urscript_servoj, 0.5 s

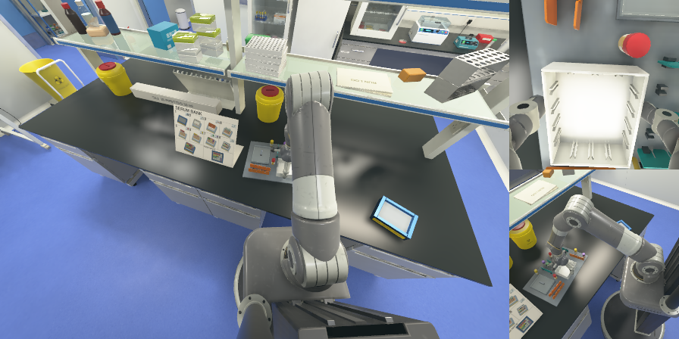R joints -4 48 -13 104 10 35 -19, 589 -55 51, 0 0 -100, 98 -20 0, 107, tips 0 -67 176, 30 121 160, 0 63 178, -30 121 160. Torso joints 827. Base. Camera 11 154 892, 55 -2 -83, -4 -100 0
servoj([-0.0717, 0.8371, -0.2192, 1.8210, 0.1783, 0.6071, -0.3249])
rq_move(75)
set_thumb([0.000, -0.067, 0.176])
set_index([0.030, 0.121, 0.160])
set_middle([0.000, 0.063, 0.178])
set_ring([-0.030, 0.121, 0.160])
set_torso([0.827])
set_base([0.000, 0.000, 0.0000])

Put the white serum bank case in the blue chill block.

servoj([-0.0970, 0.7976, -0.2505, 1.8337, 0.1815, 0.6450, -0.3449])
rq_move(106)
set_thumb([0.000, -0.051, 0.176])
set_index([0.030, 0.108, 0.170])
set_middle([0.000, 0.037, 0.177])
set_ring([-0.030, 0.108, 0.170])
set_torso([0.828])
set_base([0.000, 0.000, -0.0004])
